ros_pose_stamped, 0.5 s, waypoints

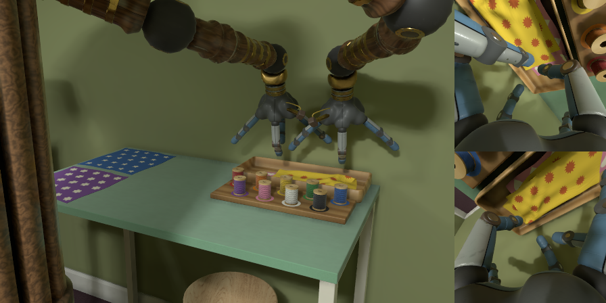R 833 -359 896, 31 0 -95, 93 22 30, 49, tips 0 -34 179, 145 0 157, 0 34 179, -146 0 158. L 825 -169 896, 30 -1 -95, -93 -22 -29, 50, tips 0 35 179, 146 0 158, 0 -34 178, -146 0 158. Base. Camera -404 -599 1232, 86 43 -27, 45 -89 0
right_pose: {position: {x: 0.8331, y: -0.3586, z: 0.8962}, orientation: {x: 0.615, y: 0.773, z: 0.097, w: 0.123}}
right_gripper: {position: 0.0488}
right_thumb: {thumb_x: 0.0000, thumb_y: -0.0344, thumb_z: 0.1787}
right_index: {index_x: 0.1454, index_y: 0.0002, index_z: 0.1574}
right_middle: {middle_x: 0.0002, middle_y: 0.0340, middle_z: 0.1785}
right_ring: {ring_x: -0.1459, ring_y: 0.0000, ring_z: 0.1575}
left_pose: {position: {x: 0.8247, y: -0.1692, z: 0.8964}, orientation: {x: -0.772, y: 0.616, z: -0.122, w: 0.094}}
left_gripper: {position: 0.0498}
left_thumb: {thumb_x: 0.0000, thumb_y: 0.0350, thumb_z: 0.1787}
left_index: {index_x: 0.1459, index_y: 0.0000, index_z: 0.1576}
left_middle: {middle_x: -0.0002, middle_y: -0.0344, middle_z: 0.1784}
left_ring: {ring_x: -0.1460, ring_y: 0.0000, ring_z: 0.1576}
base: {forward: 0.0000, left: 0.0000, turn_left: 0.000}

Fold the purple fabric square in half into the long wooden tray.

right_pose: {position: {x: 0.7903, y: -0.3321, z: 0.9327}, orientation: {x: 0.636, y: 0.765, z: 0.063, w: 0.081}}
right_gripper: {position: 0.0590}
right_thumb: {thumb_x: 0.0000, thumb_y: -0.0391, thumb_z: 0.1787}
right_index: {index_x: 0.1456, index_y: 0.0002, index_z: 0.1572}
right_middle: {middle_x: 0.0003, middle_y: 0.0388, middle_z: 0.1786}
right_ring: {ring_x: -0.1467, ring_y: 0.0000, ring_z: 0.1575}
left_pose: {position: {x: 0.7920, y: -0.1424, z: 0.9338}, orientation: {x: -0.763, y: 0.638, z: -0.081, w: 0.067}}
left_gripper: {position: 0.0594}
left_thumb: {thumb_x: 0.0000, thumb_y: 0.0395, thumb_z: 0.1787}
left_index: {index_x: 0.1464, index_y: 0.0000, index_z: 0.1573}
left_middle: {middle_x: -0.0002, middle_y: -0.0399, middle_z: 0.1784}
left_ring: {ring_x: -0.1464, ring_y: 0.0000, ring_z: 0.1573}
base: {forward: 0.0001, left: 0.0000, turn_left: 0.000}
